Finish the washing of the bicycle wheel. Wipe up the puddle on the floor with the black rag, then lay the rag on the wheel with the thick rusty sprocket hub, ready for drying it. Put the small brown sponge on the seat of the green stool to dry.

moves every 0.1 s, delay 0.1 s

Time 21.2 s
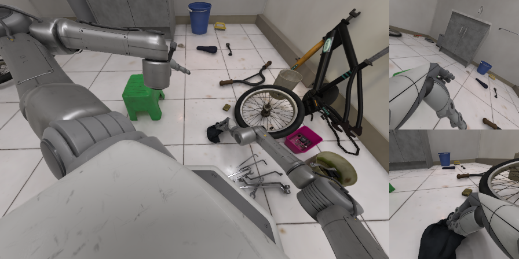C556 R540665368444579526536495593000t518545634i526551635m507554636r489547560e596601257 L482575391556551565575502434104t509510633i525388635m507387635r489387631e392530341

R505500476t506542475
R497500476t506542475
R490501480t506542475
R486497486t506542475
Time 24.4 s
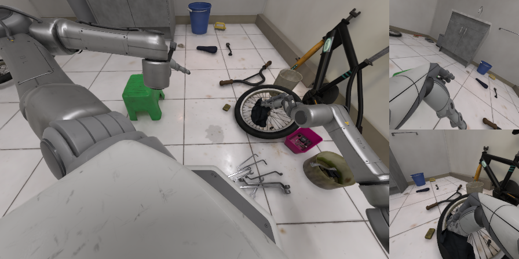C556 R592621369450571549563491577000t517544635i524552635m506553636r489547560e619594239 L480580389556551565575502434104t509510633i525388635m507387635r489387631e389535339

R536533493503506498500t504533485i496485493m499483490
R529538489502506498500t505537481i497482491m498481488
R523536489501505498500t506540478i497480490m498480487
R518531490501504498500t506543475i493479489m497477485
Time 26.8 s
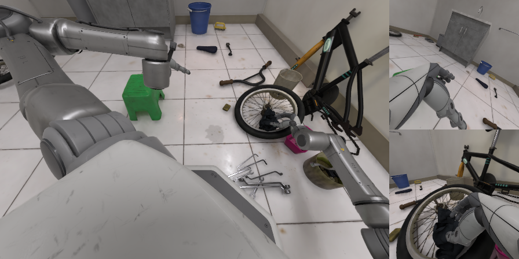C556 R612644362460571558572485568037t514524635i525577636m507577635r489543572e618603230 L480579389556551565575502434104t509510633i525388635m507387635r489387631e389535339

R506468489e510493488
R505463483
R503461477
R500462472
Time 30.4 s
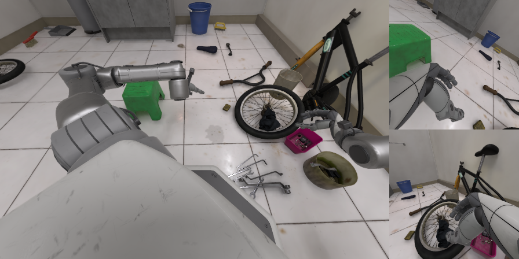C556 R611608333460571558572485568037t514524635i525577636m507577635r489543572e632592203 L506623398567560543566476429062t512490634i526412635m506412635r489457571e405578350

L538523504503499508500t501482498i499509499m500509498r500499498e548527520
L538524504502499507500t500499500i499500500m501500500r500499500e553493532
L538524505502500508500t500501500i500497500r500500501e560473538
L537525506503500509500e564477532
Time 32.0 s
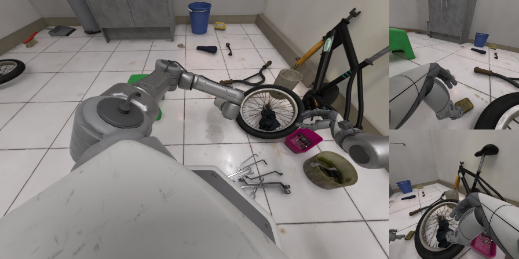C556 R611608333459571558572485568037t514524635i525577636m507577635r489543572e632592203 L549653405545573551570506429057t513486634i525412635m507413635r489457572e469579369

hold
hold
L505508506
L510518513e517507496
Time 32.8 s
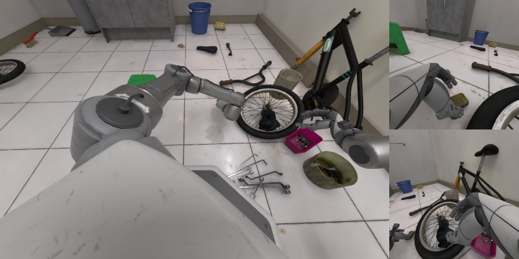C556 R611608333459571558572485568037t514524635i525577636m507577635r489543572e632592203 L555664412545573551571506429057t513486634i525412635m507413635r489457572e478583367

L506515507e514508494
L504511505e511506495
L502506502
L501500501
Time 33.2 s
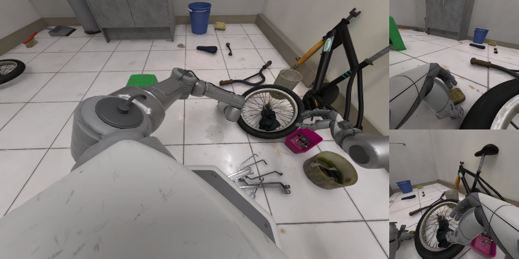C556 R611608333459571558572485568037t514524635i525577636m507577635r489543572e632592203 L557670415545573551570506429057t513486634i525412635m507413635r489457572e484586364

hold
hold
hold
hold
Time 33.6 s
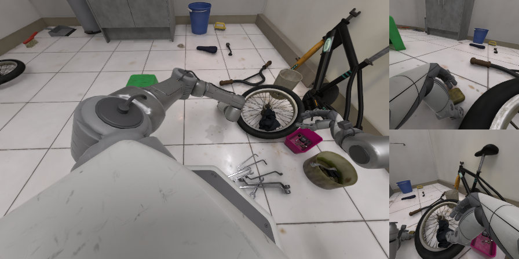C556 R611608333459571558572485568037t514524635i525577636m507577635r489543572e632592203 L557670415545573551570506429057t513486634i525412635m507413635r489457572e484586364

Lt501496500i500503500m500503500
Lt501493500i500507500m500507500
Lt502490500i500510500m500510500
Lt502489500i500511500m500511500
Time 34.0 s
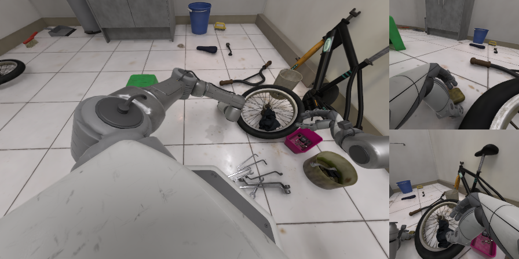C556 R611608333459571558572485568037t514524635i525577636m507577635r489543572e632592203 L557670415545573551570506429048t513481634i525417635m507417635r489457572e484586364

Lt502490500i500511500m500511500
Lt502490500i500510500m500510500
Lt500498499i500501499m500502499r500500499
Lt501492498i500504499m499505498r500500497
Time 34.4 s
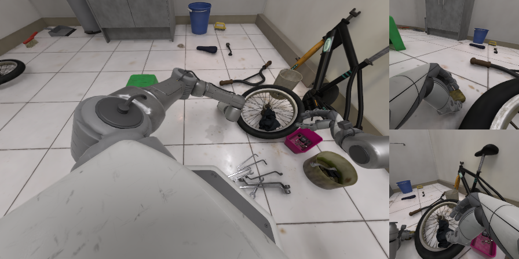C556 R611608333459571558572485568037t514524635i525577636m507577635r489543572e632592203 L557670415545573551570506429026t515471635i526429635m507428636r489457572e484586364

Lt501488497i499506499m499507498
Lt501487497r500500497
Lt500491498r500500497
Lt500493498i500503499m500506498r500500497
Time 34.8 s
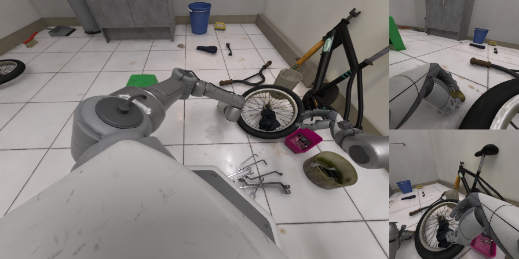C556 R611608333459571558572485568037t514524635i525577636m507577635r489543572e632592203 L557670415545573551570506429016t516464633i525434635m506431635r489457568e484586364

L500494499500499500500t500494499i500503499r500500497
L500485499t500494499r500499497e504486505
L499472500500498500500t500494499r500499497e506473509
L495461501500496500500t500494498i500502499m500506498r500499497e506460512
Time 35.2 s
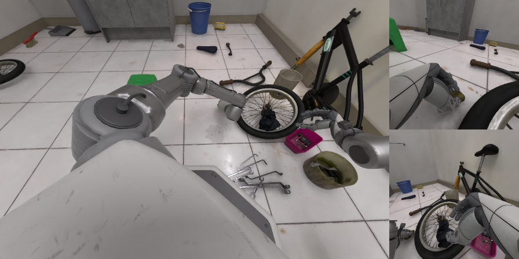C556 R611608333459571558572485568037t514524635i525577636m507577635r489543572e632592202 L557664414544573552572506431013t516463633i525436634m507432635r489456564e485579366

L485459501500496500500t500494498i500502500r500499497e497457513
L472461501500496500500t500494498e481464513
L461466502500495500500t500495499r500499498
L455472502500495500500t500496499r500498499
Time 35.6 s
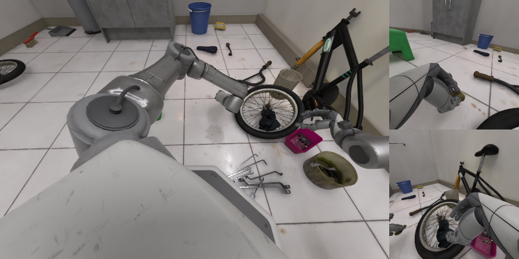C556 R610608333459571558572485568037t514524635i525577636m507577635r489543572e632592203 L548649415542573555575506435010t517462632i525438634m507432635r489455561e481566371

R500499500 L453475502500495500500t500497500i500499500m500505499
L452476502500495501500t500498500
L452476502500495501500t500499500m500504499r500501501
L452476502500495500500t500499500i500499501r500501502
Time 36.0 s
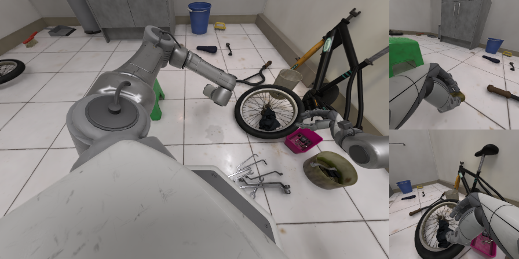C556 R611608333459571558572485568037t514524635i525577636m507577635r489543572e632592203 L525637416537573558580506441013t516464634i525437634m507432636r489453560e460553374

L452477501500495500500t500499500i500499501m500503499r500502504
L452477502500495500500t500499500i500499501r500501504
L453476502500495500500r500501504
L453476502500495500500t500499499r500501503
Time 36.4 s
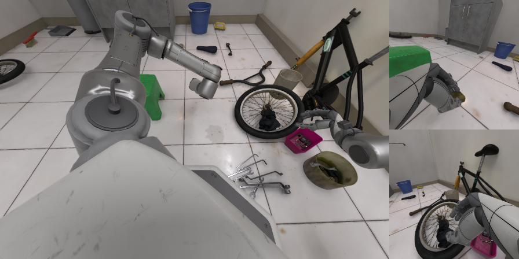C556 R611608333459571558572485568037t514524635i525577636m507577635r489543572e632592203 L504627417533573560585506447016t516466634i525436635m507432636r489455565e442543372

L453477501500495501500r500501503
L453477501500495501500t500498500
L453477502500495500500r500500502
L453477502500495500500i501499500
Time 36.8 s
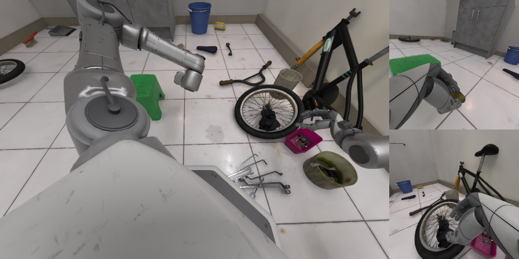C556 R611608333459571558572485568037t514524635i525577636m507577635r489543572e632592203 L483617417528573562588506453018t515468635i525436635m507432636r489456568e424534365

L452479501500496500500r500500502
L451483501500496500500
L450488502500495500500
L449492502500495501500
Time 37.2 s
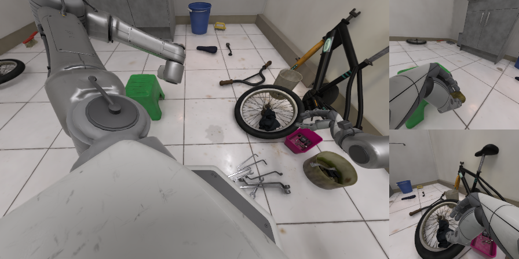C556 R611608333459571558572485568037t514524635i525577636m507577635r489543572e632592203 L464611418525573564591506458018t515468635i526435635m507432636r489456570e412527357

L448495502500495501500
L448498501500495500500
L449499501500495500500
L449499501500495500500
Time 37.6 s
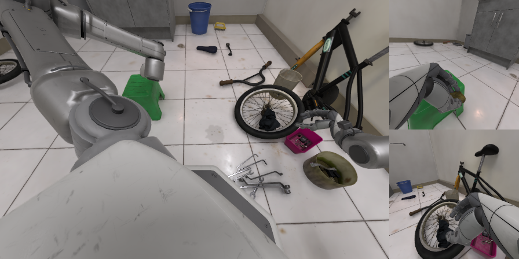C556 R611608333459571558572485568037t514524635i525577636m507577635r489543572e632592203 L438610419519573565594506466018t515468635i526435635m507432636r489456570e398520343

L452502501500496500500
L458507501500496500500
L469514501500496500500
L484520500501497501500
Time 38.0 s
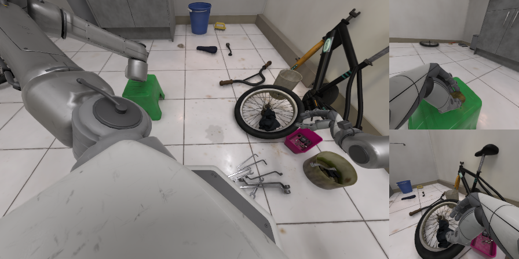C556 R611608333459571558572485568037t514524635i525577636m507577635r489543572e632592203 L421612420516573566596505471018t515468635i526435635m507432636r489456570e395517338

L494522500501498501500
L499518500500498500500
L500511499
R500499499
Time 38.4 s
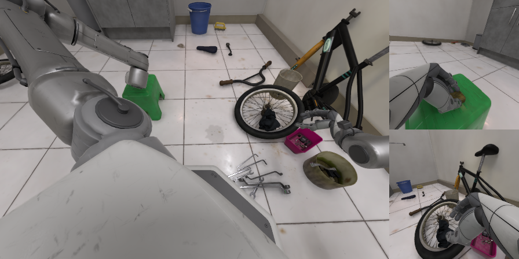C556 R611608333459571558572485568037t514524635i525577636m507577635r489543572e632592203 L418622420514573567596506474018t515468635i526435635m507432636r489456570e398521343

hold
hold
hold
Lt500499499i500498500m500501499
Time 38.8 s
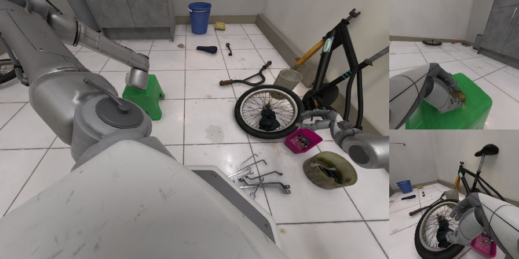C556 R611608333459571558572485568037t514524635i525577636m507577635r489543572e632592203 L418622420514573567596506474018t515468635i526435635m507432636r489456570e398522343

Lt499506500i500490501m500493500r500500501
Lt498514500i500482501m500485500
Lt498515499i500481500m499484499
L500499500t498513499i499486499m499487499r500500501
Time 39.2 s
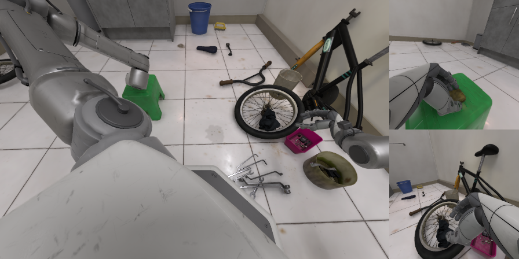C556 R611608333459571558572485568037t514524635i525577636m507577635r489543572e632592203 L418622420514573567596506474039t514477635i526422636m507422636r489456571e398522343

Lt499506499i500494499m500494499
Lm500498500
hold
L500494498t500499500i500501500
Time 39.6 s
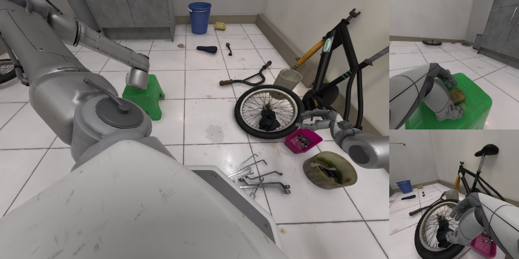C556 R611608333459571558572485568037t514524635i525577636m507577635r489543572e632592203 L418622420514573567596506474057t513486634i526413635m507413635r489456571e398522343

L499486495m500501500
L498477492
L498469489
L499464484e484485472
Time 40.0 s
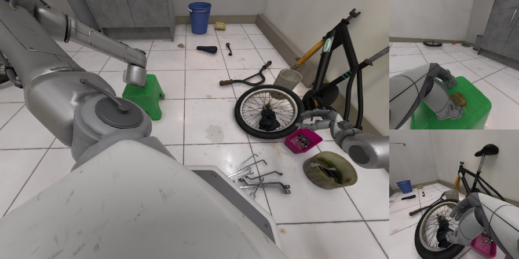C556 R611608333459571558572485568037t514524635i525577636m507577635r489543572e632592203 L417615417513573567596506474055t513485634i526414635m507413635r489456571e395519339

L499461478e481485466
L500463474
L501468472500500500500
L502475473
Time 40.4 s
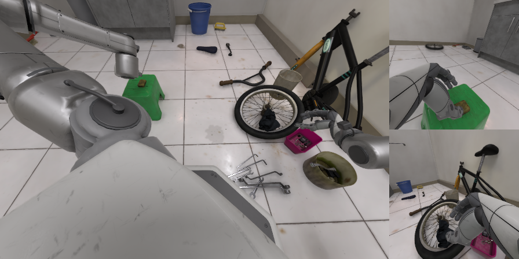C556 R611608333459571558572485568037t514524635i525577636m507577635r489543572e632592203 L418598406513573567596506474055t513485634i526414635m507413635r489456571e386510322

L502478475
L502485482
L500493492
hold
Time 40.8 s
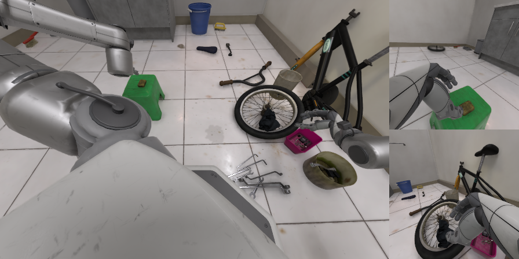C556 R611608333459571558572485568037t514524635i525577636m507577635r489543572e632592203 L418592398513573567596506474055t513485634i526414635m507413635r489456571e384507315

hold
hold
hold
hold
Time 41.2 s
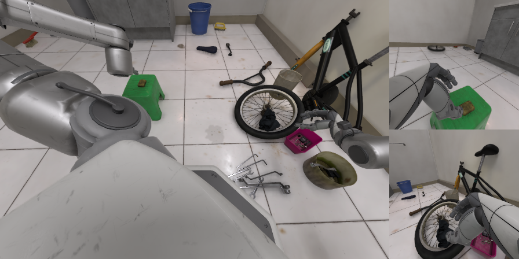C556 R611608333459571558572485568037t514524635i525577636m507577635r489543572e632592203 L418592398513573567596506474055t513485634i526414635m507413635r489456571e384507314

hold
hold
hold
hold
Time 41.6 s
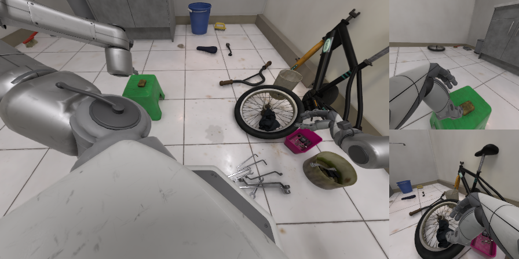C556 R611608333459571558572485568037t514524635i525577636m507577635r489543572e632592203 L418592398513573567596506474055t513485634i526414635m507413635r489456571e384507314

hold
hold
hold
hold
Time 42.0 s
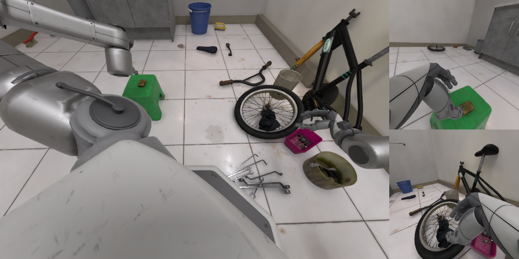C556 R611608333459571558572485568037t514524635i525577636m507577635r489543572e632592203 L418592398513573567596506474055t513485634i526414635m507413635r489456571e384507314

hold
hold
hold
hold
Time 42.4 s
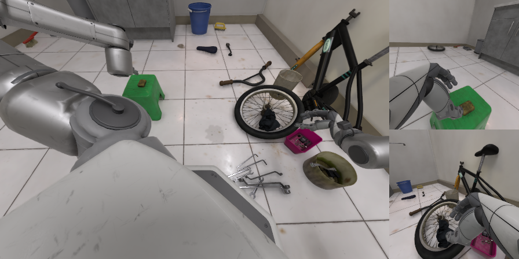C556 R611608333459571558572485568037t514524635i525577636m507577635r489543572e632592203 L418592398513573567596506474055t513485634i526414635m507413635r489456571e384507314

done
